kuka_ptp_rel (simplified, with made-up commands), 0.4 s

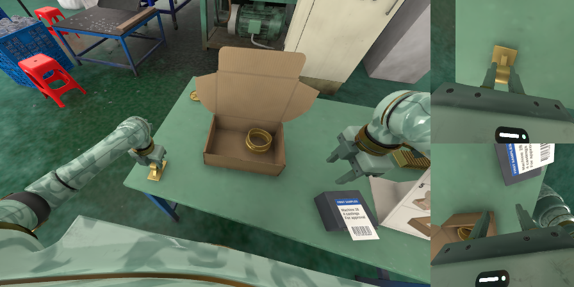R joints 50 56 -47 121 121 -133 4, 390 -274 197, -1 1 -100, -99 -17 0, 56. L joints 15 43 -27 109 82 -118 -108, 377 303 34, 1 -1 -100, 0 -100 1, 24. Torso joints 381. Base. Head 11 54. Camera 123 14 608, 57 12 -81, 20 -98 0

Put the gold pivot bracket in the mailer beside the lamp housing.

R: PTP_REL {A1 -0.04, A2 0.04, A3 0.03, A4 0.05, A5 -0.01, A6 0.03, A7 -0.02}
L: PTP_REL {A1 2.57, A2 2.93, A3 -0.62, A4 3.94, A5 6.50, A6 -4.44, A7 5.66}
L: GRIP(0.0)
